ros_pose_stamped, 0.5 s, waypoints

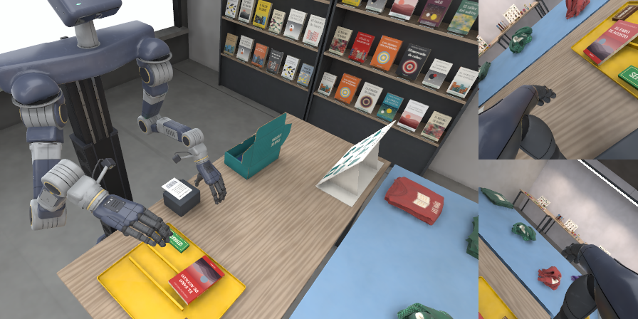R 572 -237 409, 40 14 -91, 85 31 42, 96, tips 15 -22 117, 21 116 118, 4 117 119, -13 118 115, -28 114 95. L 401 160 117, 2 -7 -100, -100 8 -3, 96, tips 15 19 119, 21 -113 121, 4 -113 122, -13 -114 118, -28 -109 99. Base. Camera 1010 -479 1088, -44 61 -66, 77 63 7
right_pose: {position: {x: 0.5725, y: -0.2366, z: 0.4092}, orientation: {x: 0.560, y: 0.800, z: 0.177, w: 0.125}}
right_gripper: {position: 0.0960}
right_thumb: {thumb_x: 0.0150, thumb_y: -0.0224, thumb_z: 0.1172}
right_index: {index_x: 0.0212, index_y: 0.1163, index_z: 0.1178}
right_middle: {middle_x: 0.0039, middle_y: 0.1172, middle_z: 0.1194}
right_ring: {ring_x: -0.0126, ring_y: 0.1177, ring_z: 0.1154}
right_little: {little_x: -0.0280, little_y: 0.1138, little_z: 0.0953}
left_pose: {position: {x: 0.4005, y: 0.1604, z: 0.1174}, orientation: {x: 0.676, y: -0.736, z: 0.034, w: 0.015}}
left_gripper: {position: 0.0960}
left_thumb: {thumb_x: 0.0147, thumb_y: 0.0190, thumb_z: 0.1194}
left_index: {index_x: 0.0210, index_y: -0.1125, index_z: 0.1205}
left_middle: {middle_x: 0.0036, middle_y: -0.1129, middle_z: 0.1219}
left_ring: {ring_x: -0.0129, ring_y: -0.1136, ring_z: 0.1182}
left_little: {little_x: -0.0278, little_y: -0.1093, little_z: 0.0988}
base: {forward: 0.0000, left: 0.0000, turn_left: 0.000}

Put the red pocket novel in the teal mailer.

right_pose: {position: {x: 0.5724, y: -0.2368, z: 0.4091}, orientation: {x: 0.560, y: 0.800, z: 0.178, w: 0.124}}
right_thumb: {thumb_x: 0.0150, thumb_y: -0.0231, thumb_z: 0.1176}
right_middle: {middle_x: 0.0039, middle_y: 0.1168, middle_z: 0.1199}
right_little: {little_x: -0.0281, little_y: 0.1139, little_z: 0.0952}
left_pose: {position: {x: 0.5234, y: 0.0025, z: 0.1079}, orientation: {x: 0.675, y: -0.736, z: 0.041, w: 0.033}}
left_thumb: {thumb_x: 0.0147, thumb_y: 0.0191, thumb_z: 0.1193}
left_index: {index_x: 0.0210, index_y: -0.1128, index_z: 0.1200}
left_ring: {ring_x: -0.0129, ring_y: -0.1131, ring_z: 0.1174}
left_little: {little_x: -0.0284, little_y: -0.1114, little_z: 0.0971}
base: {forward: 0.0000, left: -0.0001, turn_left: 0.000}
